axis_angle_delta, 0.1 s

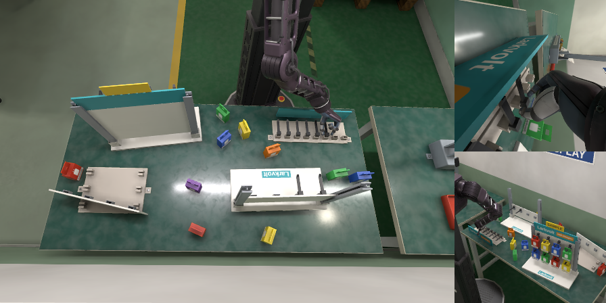R 406 56 44, 65 -21 -73, 31 95 1, 15, tips 13 20 104, 13 59 106, 6 37 62, -8 34 55, -18 33 50. Base. Camera 659 -509 920, -32 14 -94, 30 95 4

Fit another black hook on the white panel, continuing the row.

position: 0.3 -0.1 -0.4; thumb: 0.0 0.0 0.0; index: 0.0 0.1 0.0; middle: 0.0 0.0 0.0; ring: 0.0 0.0 0.0; little: 0.0 0.0 0.0
base: 0.0 0.0 0.0
